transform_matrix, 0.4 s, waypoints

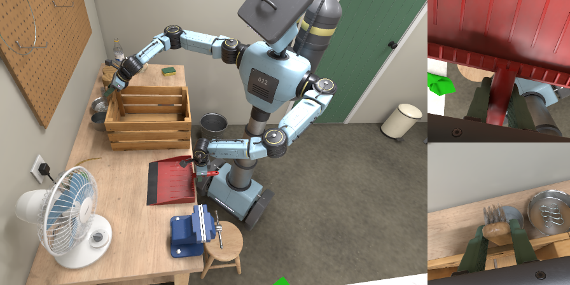R 496 -637 1088, 48 -50 -72, -72 -70 1, 30. L 464 -42 879, 0 0 -100, -71 -71 0, 22. Camera 1022 337 1851, -59 -35 -73, -60 79 11
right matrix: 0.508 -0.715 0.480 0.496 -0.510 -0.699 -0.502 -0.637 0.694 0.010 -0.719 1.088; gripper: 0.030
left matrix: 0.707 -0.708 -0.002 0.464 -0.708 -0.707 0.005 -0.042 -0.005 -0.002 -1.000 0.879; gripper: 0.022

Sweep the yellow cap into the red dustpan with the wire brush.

right matrix: 0.508 -0.715 0.480 0.503 -0.510 -0.699 -0.502 -0.630 0.694 0.010 -0.720 1.089; gripper: 0.000
left matrix: 0.706 -0.708 0.000 0.464 -0.708 -0.706 0.005 -0.042 -0.003 -0.004 -1.000 0.879; gripper: 0.000
